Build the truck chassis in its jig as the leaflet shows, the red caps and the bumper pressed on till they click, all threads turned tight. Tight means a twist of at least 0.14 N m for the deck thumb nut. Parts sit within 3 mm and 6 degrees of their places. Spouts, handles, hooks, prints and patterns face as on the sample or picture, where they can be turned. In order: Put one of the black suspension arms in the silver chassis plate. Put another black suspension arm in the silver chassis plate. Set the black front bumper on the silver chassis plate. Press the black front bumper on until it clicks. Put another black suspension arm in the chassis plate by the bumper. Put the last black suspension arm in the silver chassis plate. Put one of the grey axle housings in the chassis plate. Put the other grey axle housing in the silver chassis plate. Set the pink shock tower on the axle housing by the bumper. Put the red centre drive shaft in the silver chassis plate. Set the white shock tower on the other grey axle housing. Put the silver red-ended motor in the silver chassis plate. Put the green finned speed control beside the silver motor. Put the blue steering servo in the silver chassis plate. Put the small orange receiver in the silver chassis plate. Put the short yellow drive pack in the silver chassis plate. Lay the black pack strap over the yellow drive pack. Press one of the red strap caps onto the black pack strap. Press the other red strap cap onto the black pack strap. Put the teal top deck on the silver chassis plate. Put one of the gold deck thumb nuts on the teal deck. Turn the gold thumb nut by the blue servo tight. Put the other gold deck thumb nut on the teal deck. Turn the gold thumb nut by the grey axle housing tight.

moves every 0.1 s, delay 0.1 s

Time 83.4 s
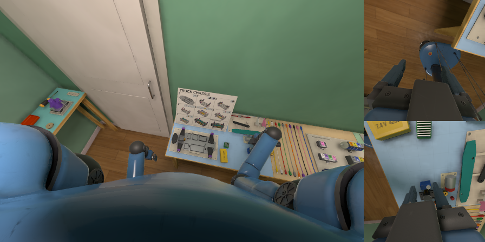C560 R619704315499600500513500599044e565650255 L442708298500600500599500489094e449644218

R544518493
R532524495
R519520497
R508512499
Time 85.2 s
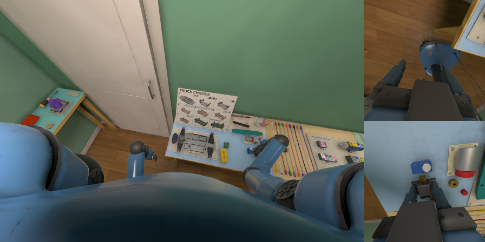C560 R638722312500600500511500599044e578645262 L442708298500600500599500489094e448644218

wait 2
R500500500500500500460
R500500500500500500460
R500500500500500500460
hold
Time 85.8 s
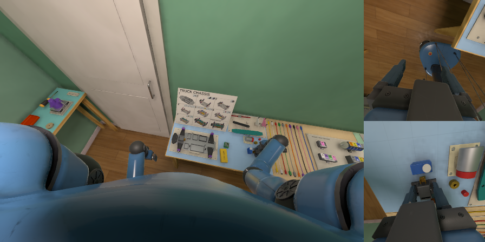C560 R638722312500600500511500599044e578645262 L442708298500600500599500489094e449644218

R500500500500500500466
hold
hold
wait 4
R500495500
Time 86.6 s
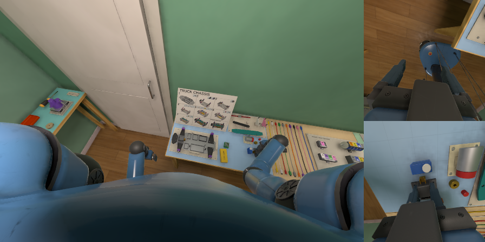C560 R638722312500600500511500599029e578645262 L442708298500600500599500489094e449644218

R500489500
R499480500
R496473500
R488474501
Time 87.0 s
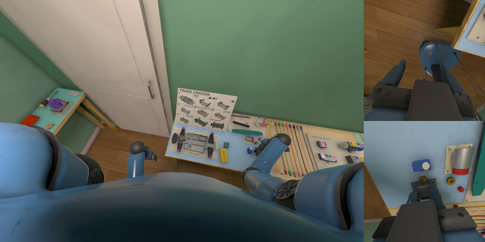C560 R637716312500600500511500599029e577646261 L442708298500600500599500489094e448644218

R479480503500501500500
R468488505
R457495507500501500500
R449499508499502501500
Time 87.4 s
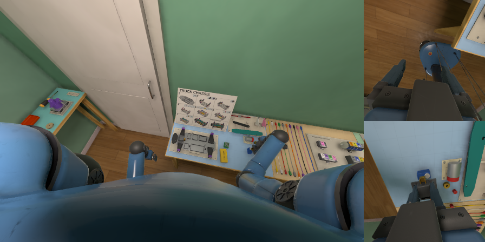C560 R626708313501600500512500599029e570648258 L442708298500600500599500489094e448644218

R444500509500502501500
R443500509
R442500509500501500500
R442500509500502501500
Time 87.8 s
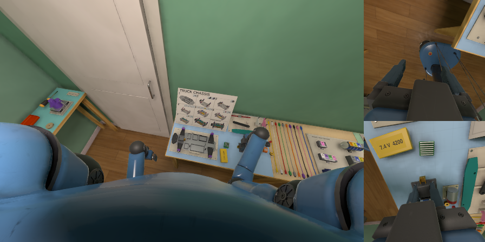C560 R601708317501600500514500599029e559651251 L442708298500600500599500489094e449644218

R443500509500502501500
R443500509
R442501509500501501500
R445501509501502501500
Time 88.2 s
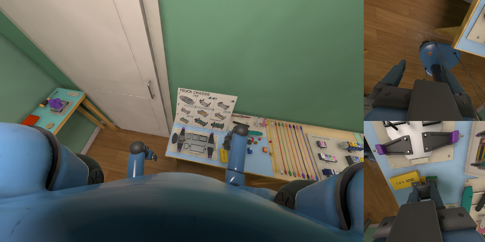C560 R575708321501600499517500599029e554651245 L442708298500600500599500489094e449644218

R450502508
R460507507500501501500
R471513506
R483513504
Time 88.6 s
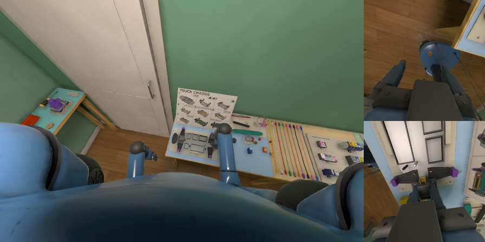C560 R556711325500600500519500598029e553651245 L442708298500600500599500489094e449644218

R492509502
R497505500
R499502500
R500501500
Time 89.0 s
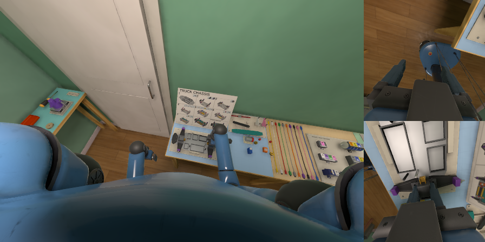C560 R552714325500600500519500598029e553651245 L442708298500600500599500489094e448644218

hold
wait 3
R500500500
R500501500500501500500
R500503500
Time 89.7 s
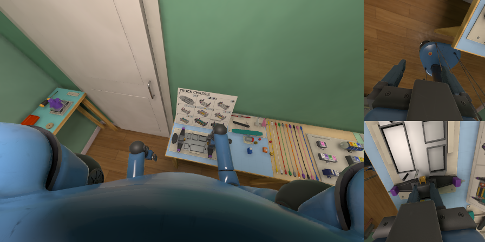C560 R552715325500600500519500598029e553651246 L442708298500600500599500489094e449644218

R500504500
R500504500
R500504500
R500504500
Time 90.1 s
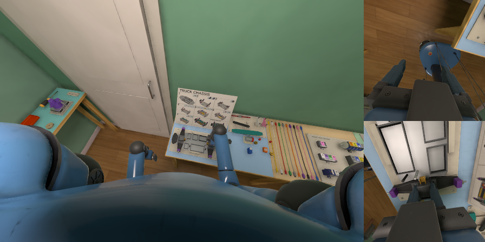C560 R552717325500600500520500598029e553651246 L442708298500600500599500489094e449644218

R500504500
R500503500
hold
hold
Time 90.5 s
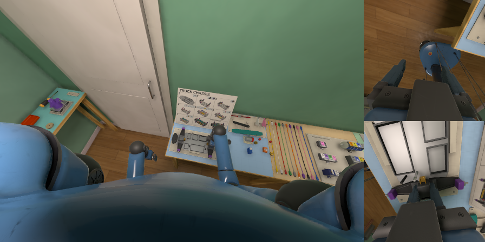C560 R552718325500600500520500598029e553651246 L442708298500600500599500489094e449644218

R500501500500500500510
R500501500500500500509
hold
hold
hold
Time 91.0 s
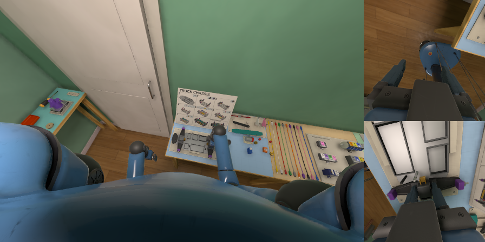C560 R552719325500600500520500598038e553651246 L442708298500600500599500489094e449644218

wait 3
R500494500
R500487500
R504477500500503500500
R511469501500507500481
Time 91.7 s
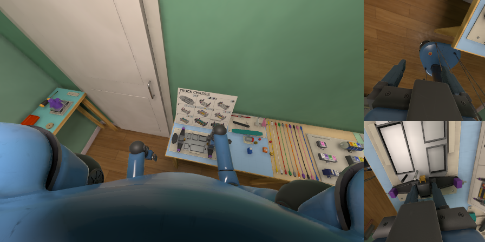C560 R552716325500600500520500598038e553651246 L442708298500600500599500489094e449644218

R523468503500513500500
R535472505499519500500
R547482508499526500500
R556492509500532499500
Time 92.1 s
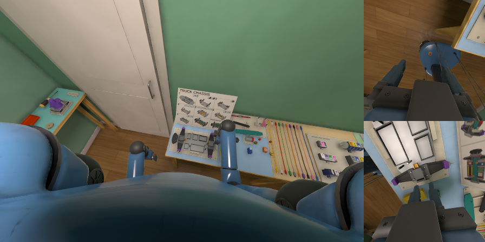C560 R562702327500600500538500592019e554651248 L442708298500600500599500489094e449644218

R560498509500535499500
R562500509500536500500
R562500510500536500500
R562500510500535499500
